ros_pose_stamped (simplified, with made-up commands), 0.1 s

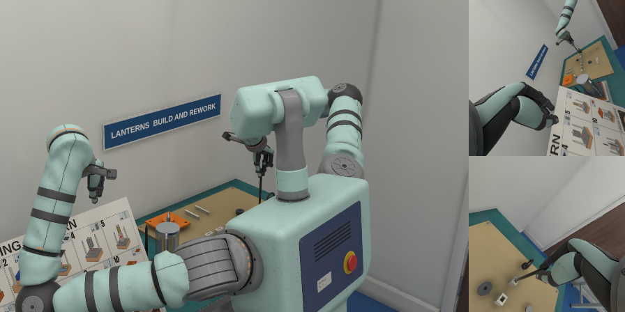R 478 -482 142, 0 0 -100, -6 -100 0, 0, tips 12 30 104, 14 45 106, 6 37 57. L 426 199 324, 10 -14 -99, -58 80 -17, 9, tips 13 -29 105, 18 -50 105, 4 -50 106. Base. Camera -573 1013 957, 57 -73 -39, -78 -63 5
right_pose: {position: {x: 0.4779, y: -0.4816, z: 0.1422}, orientation: {x: -0.999, y: 0.032, z: 0.002, w: 0.001}}
right_gripper: {position: 0.0000}
right_thumb: {thumb_x: 0.0124, thumb_y: 0.0298, thumb_z: 0.1044}
right_index: {index_x: 0.0139, index_y: 0.0449, index_z: 0.1058}
right_middle: {middle_x: 0.0056, middle_y: 0.0372, middle_z: 0.0574}
left_pose: {position: {x: 0.4259, y: 0.1986, z: 0.3239}, orientation: {x: -0.307, y: 0.948, z: -0.081, w: 0.027}}
left_gripper: {position: 0.0085}
left_thumb: {thumb_x: 0.0129, thumb_y: -0.0290, thumb_z: 0.1048}
left_index: {index_x: 0.0177, index_y: -0.0503, index_z: 0.1055}
left_middle: {middle_x: 0.0035, middle_y: -0.0499, middle_z: 0.1056}
base: {forward: 0.0000, left: 0.0000, turn_left: 0.000}

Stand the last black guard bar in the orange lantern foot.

right_pose: {position: {x: 0.4769, y: -0.4820, z: 0.1615}, orientation: {x: -0.999, y: 0.033, z: 0.002, w: 0.001}}
right_thumb: {thumb_x: 0.0128, thumb_y: 0.0356, thumb_z: 0.1027}
right_index: {index_x: 0.0146, index_y: 0.0386, index_z: 0.1040}
right_middle: {middle_x: 0.0056, middle_y: 0.0373, middle_z: 0.0573}
left_pose: {position: {x: 0.4256, y: 0.1987, z: 0.3240}, orientation: {x: -0.307, y: 0.948, z: -0.081, w: 0.027}}
left_gripper: {position: 0.0084}
left_index: {index_x: 0.0177, index_y: -0.0504, index_z: 0.1049}
left_middle: {middle_x: 0.0036, middle_y: -0.0498, middle_z: 0.1056}
base: {forward: 0.0001, left: 0.0001, turn_left: 0.000}
